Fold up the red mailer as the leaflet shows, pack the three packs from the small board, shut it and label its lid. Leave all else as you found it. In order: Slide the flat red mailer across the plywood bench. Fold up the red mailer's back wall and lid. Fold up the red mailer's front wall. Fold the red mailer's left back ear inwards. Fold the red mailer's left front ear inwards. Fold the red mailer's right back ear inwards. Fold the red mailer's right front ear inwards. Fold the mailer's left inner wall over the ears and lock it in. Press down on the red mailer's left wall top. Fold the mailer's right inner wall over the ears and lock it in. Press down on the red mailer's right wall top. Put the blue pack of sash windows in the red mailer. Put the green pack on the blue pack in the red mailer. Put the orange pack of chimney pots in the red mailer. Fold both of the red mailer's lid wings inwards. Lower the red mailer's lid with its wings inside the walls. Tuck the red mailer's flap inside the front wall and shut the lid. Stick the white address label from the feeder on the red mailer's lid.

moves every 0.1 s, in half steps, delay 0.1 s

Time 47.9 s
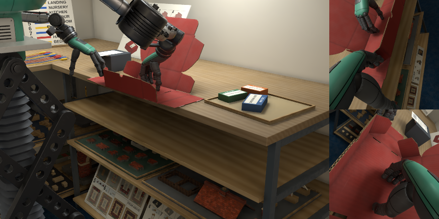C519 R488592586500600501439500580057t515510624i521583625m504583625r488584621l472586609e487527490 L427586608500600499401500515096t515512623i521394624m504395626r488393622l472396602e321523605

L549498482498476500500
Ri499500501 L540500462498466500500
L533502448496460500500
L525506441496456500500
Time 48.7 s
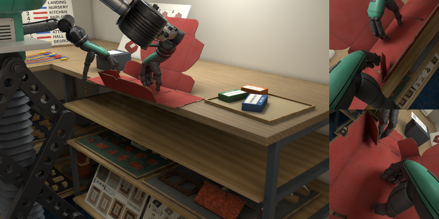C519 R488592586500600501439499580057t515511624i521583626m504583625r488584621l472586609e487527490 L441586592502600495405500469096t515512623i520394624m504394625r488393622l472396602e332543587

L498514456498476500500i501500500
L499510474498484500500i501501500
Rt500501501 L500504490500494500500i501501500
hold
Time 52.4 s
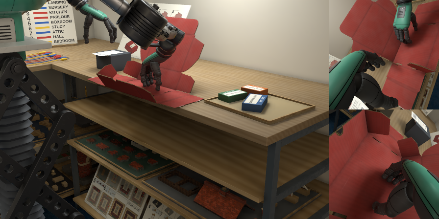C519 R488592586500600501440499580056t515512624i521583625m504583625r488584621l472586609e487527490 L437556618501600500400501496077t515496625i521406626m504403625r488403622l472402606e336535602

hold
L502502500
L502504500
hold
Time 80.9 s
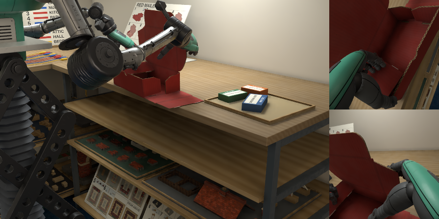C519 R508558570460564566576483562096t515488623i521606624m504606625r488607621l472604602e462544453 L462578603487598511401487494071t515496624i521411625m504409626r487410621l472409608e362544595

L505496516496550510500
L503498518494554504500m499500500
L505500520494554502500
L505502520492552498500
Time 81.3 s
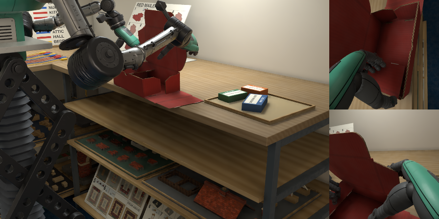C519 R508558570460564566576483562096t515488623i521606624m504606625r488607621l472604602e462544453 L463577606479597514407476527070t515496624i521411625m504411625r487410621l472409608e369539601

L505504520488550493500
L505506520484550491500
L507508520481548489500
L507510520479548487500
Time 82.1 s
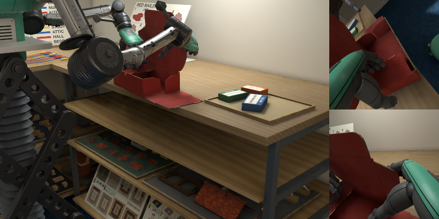C519 R508558570460564566576483562096t515488623i521606624m504606625r488607621l472604602e462544453 L466579613498600502442497582070t515496624i521411625m504410625r487410621l472409608e378533607

Lm500500501
R498500498500502500500 L500506500496502498500t500495500i500505500m500504500r500505500l500505501
R494500490500508500500 L502520500486504491500m500505500
R493500482500514500500 L502530498477504485500t500494500i500505500m500509500r500505500l500505500
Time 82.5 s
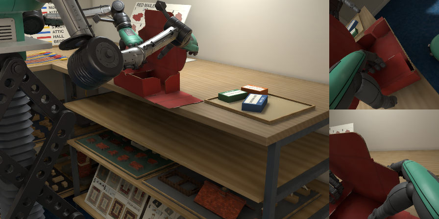C519 R508558570461564566576483562096t515488623i521606624m504606625r488607621l472604602e462544453 L466579613499600501443499582069t515495624i521412625m504410626r487411621l472410609e378533606

R491500480500514500500 L500534498475504483500t500495500i500505500m500505500r500505500l500504500
R493500484502512500500 L498536500481504487500t500491500i500509500m500503500r500509500l500508500
R496500490 L498540506496502498500t500489500i500512500m500498500r500512500l500512500
L498536508508502504500t500489500i500499500r500512500l500511500
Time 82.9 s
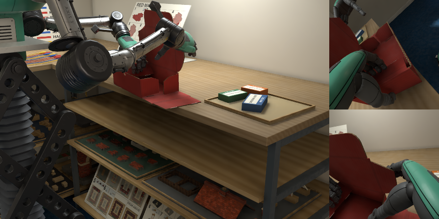C519 R506558566467563570582482554096t515488623i521606624m504606625r488607621l472604602e456545449 L466586612510598485446518582054t515487624i521419625m504417625r487419621l472418609e379534604

R500500500 L496522506510500506500t500490500r500501500l500509500
L498510504508500504500t500491500r500496500
L498506502506500504500t501494498i500509499m500503499r500498500l500494500
L498504502506500504500t502482494i499517498m500507499r500503500
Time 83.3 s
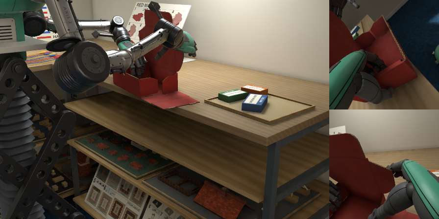C519 R506558565468563570582482554096t515488623i521606624m504606625r488607621l472604602e455545449 L466591614507599489447513584044t515476624i521419625m504415625r487424621l472430609e380534604

L500504500506500504500t503470488i499522495m500511498r501505499
L500502500506500502500i499517496m500508499r501505499l500500499
R500500500500502500500 L500500500506500502500t503477491i500519495m500509499r500504499l500501500
L498502502506500504500i500521495l500502500
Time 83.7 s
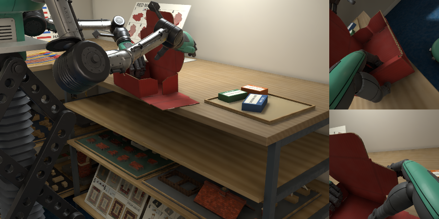C519 R506558566468563570582482554096t515488623i521606624m504606625r488607621l472604602e455545449 L466592614504600493447508584022t515464621i521429624m504425624r488426621l473423609e380534604

L498502502506500504500t503477490m500506499l500503500
L498504502506500504500t503475489i499522494m500505499r500504500l500502500
L500504502506500504500m500505499l500502500
L500504502506500504500t503475489r500503500l500502500
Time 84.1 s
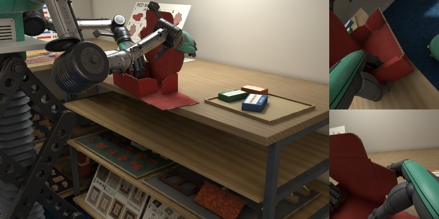C519 R506558565468563571583482553096t515488623i521606624m504606625r488607621l472604602e455545449 L465592614502600497446503584017t516463621i521433624m504430623r487429621l473426609e380534604

Li499519495m500504500r500504500
L500504500
Lt502476489i499518495m500503500r500503500l500502500
L500504500500500500500t502475489i500518494m500503500r500503499
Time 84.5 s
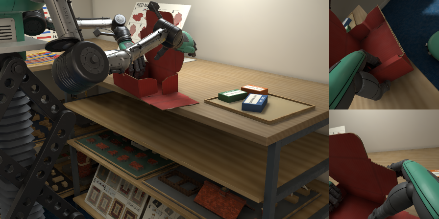C519 R506558565468563571583482553096t515488623i521606624m504606625r488607621l472604602e455545449 L465592615500600499446500584010t516460621i521437624m504434623r487433621l473428609e380534604

L500500500496500498500
L500494500494500496500i500518493m500504499r500503499l500502500
L500492500492500494500
L498492500492500494500
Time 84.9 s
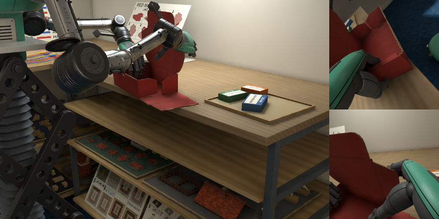C519 R506559566468563571583482553096t515488623i521606624m504606625r488607621l472604602e455545449 L465592615501600497446503584004t516456621i522438625m504435624r487434621l473430609e380534604

L498492500492500496500i498519493m500505498l500502500
L500492502492500496500
L500492502492500494500
L500494500492500496500t502479490i498520492m500505498r501504499
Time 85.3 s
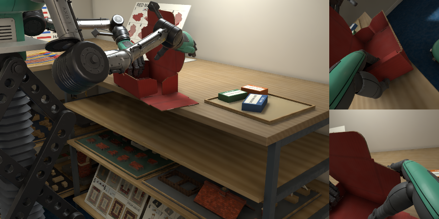C519 R506558565468563571583482553096t515488623i521606624m504606625r488607621l472604602e455545449 L465590615505599491446510584004t516456621i522439625m504436623r487434621l473432609e380534604

L500496500
hold
hold
hold
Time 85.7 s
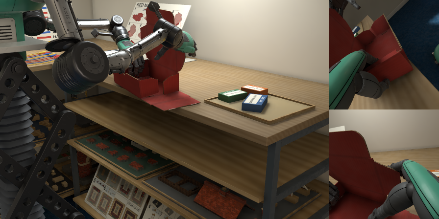C519 R506558566468563571583482553096t515488623i521606624m504606625r488607621l472604602e455545449 L465590615507599488447514584004t515457621i520439625m504437623r488435621l473432609e380534604

hold
L498498500
L498496500
L498496500
hold
Lt502480491i500520492m500505498l500502500
hold
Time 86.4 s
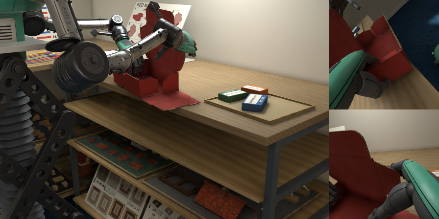C519 R506558566468563571583482553096t515488623i521606624m504606625r488607621l472604602e455545449 L465589615507599488447514584004t515457621i520439625m504437623r488435621l473432609e379534605

R510500491
R538500468
R559500447498500500500i500499500m500499500r500499500
R561498441498498498500 Lt502479490i499521491m501506498l500501500
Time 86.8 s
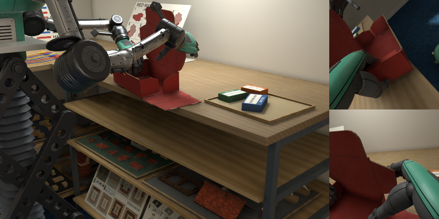C519 R510559563468563571583482553096t515488623i521606624m504606625r488607621l472604602e456544447 L465589615507599488447514584004t515457622i520439625m504437623r488436621l473433609e379534605

R537496450494496490500t500504501i500497501m500496500r500495500l500497502
R490492465485494477500i500496501m500495500r500495500
R447488479478490467500t500508501i500492501m500495500r500495500l500494503 Li502522491r500502500l500502500
R422484488474488461500t500506500m500495500r500494500l500496502
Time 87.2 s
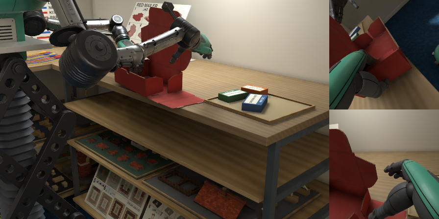C519 R517558552472570566580479556096t515491624i521603625m504602625r488602621l472602604e460538440 L465589615507599488447514583004t514457622i517439625m504438623r488437620l473434609e379534604

R414484492474488459500t500509500i500492500m500492500r500491500l500494503
R412486494474488459500t500505500i500496500m500490500r500494500l500494503e459504484 Li504523490r500502500l500502500
R414490500476488461500t500506500i500493500r500494500l500492503e460510494 L500500500502500500500
R419496514482488467500t500506500i500496500m500495500r500494500l500496501e466516506
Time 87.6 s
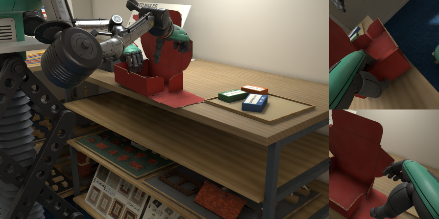C519 R500556549491587549567469568077t515501624i521593626m504593625r488594621l472595607e453537434 L465589615507599488447514583004t514457622i518439625m504438623r488437621l473436609e379534604

R424504530489488473500i500496500m500495500l500496501 L500502500502500500500t500479490i498521491m500505497r500503499l500502500
R432512547495488480500t500501500i500501500m500499500r500496500 L500500500504500502500
R437520559501490486500t500508500i500496500m500498500 L500502498504500502500
R439524567503490488500t500501500i500500499 L502502498504500502500
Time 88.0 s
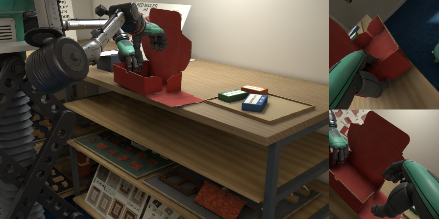C519 R484557555506591541554463576067t515506624i521589626m504587625r488588621l472589609e445542437 L465590615506599490447512584004t516457622i520439625m505438623r488438621l473437609e379534604

R439526569505490488500t500504500i500499500 L500502498504500504500
R441524569505490488500t500499500i500499500m500499500 L500502500504500504500
R439524569504490490500t500499500 L500502500506500502500
R439524569504490490500 L502502498506500502500i500522490m500505498l500502499
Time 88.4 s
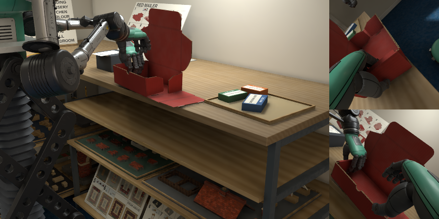C519 R472562569511589543545457578062t515509624i521587625m504586625r488587621l472588609e438549448 L465590615504600493446508584004t516457622i520439625m505438622r488438621l473438609e379534604

R439524569505490488500 L500502498504500502500
R441524567505492488500e474512549 L500502500504500502500
R441526567504492490500e500510544 L500502500506500504500
R439524567504490490500e524508545 L502502500506500504500
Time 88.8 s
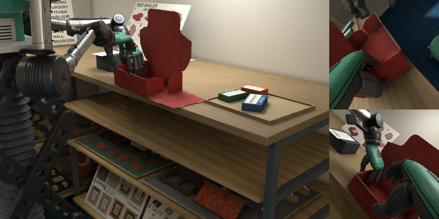C519 R459568584515587546535451580062t515508624i521586625m504586625r488587621l472588609e431552460 L465591615502600497446504584004t515458622i518440625m504439622r488439620l473439609e379534604

R449522558504492490500e528506539 L502502498504500502500
R472512531
R492502508502498500500 Lt501477489i502523490
hold
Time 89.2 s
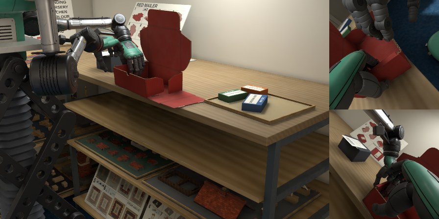C519 R449572596518585549528447580062t515508624i521586625m504586625r488587621l472588609e435554468 L465591615500600499446500584004t515458622i518440625m504439622r488439620l473439608e380534604

hold
Lt503477489i504524489
hold
R502500500
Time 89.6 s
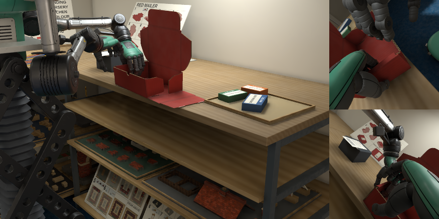C519 R449572596517585550528447580062t515508624i521586625m504586625r488587621l472588609e435554467 L465591615500600499446500584004t514458622i517440625m504439622r488439620l473439608e380534604

Li500521491m500504499r499501500
hold
Lt500476489i498519492
Li495516493
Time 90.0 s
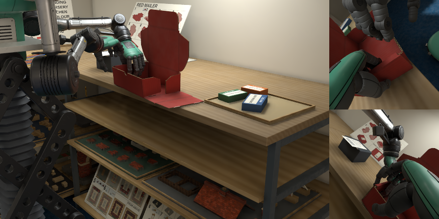C519 R449572596517585550528447580062t515508624i521586625m504586625r488587621l472588609e435554467 L465591615500600500446500584004t516459623i525441625m504439623r487439621l473439608e380534604

R500500500
R506518510 Lt501474488i497519492
R509542522 Li498521491
R509548520
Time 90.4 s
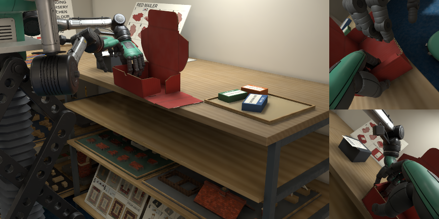C519 R450573596517585550528447580062t515508624i521586625m504586625r488587621l472588609e435554468 L465591615500600500446500584004t515459623i522440625m504439623r487439621l472439609e380534604

R504540508
R500524500 Li501523490m500505498r501502499
hold
hold
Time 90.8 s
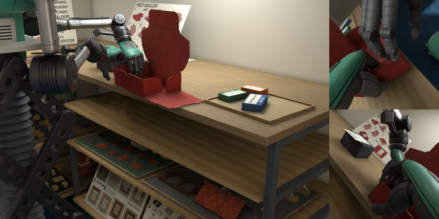C519 R451581599518585550528447580063t515508624i521586625m504587625r488587621l472588609e434554470 L465591615500600500446500584004t513459623i520441625m504439623r487439621l472439609e380534604

Li495518493m500504498
R502506500m499497500 Lt502473487i494516494r500501500
R502508500 Li495517493
R502512500m500496500 Lt504473487i498521491m500505498
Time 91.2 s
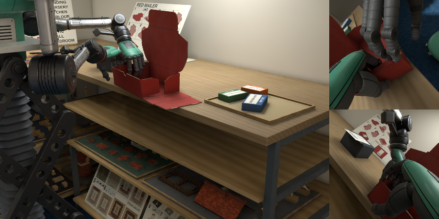C519 R451581599518584551528446580063t515508624i521586625m504588625r488587621l472588609e433554470 L465591615500600500446500584004t514459623i522441626m504439623r487438621l473439609e380534604

R502516500m500496501
R502520498m500495501
R500524498 Li494518492r500502499l501501500
R500528500
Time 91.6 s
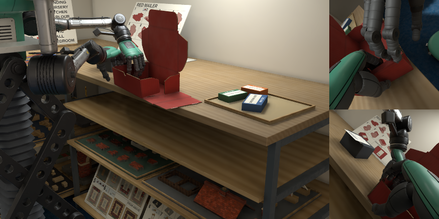C519 R451581599518584552527445579063t515508624i521586625m504588625r488587621l472588609e433554470 L465591615500600500446500584004t516460624i527442626m504440623r487439621l473439609e380534604

R502530500m500493501
R504532500m500491502 Li495520491
R504532500m500490502
Rm499489502 Lt505472487i498522490m501505498
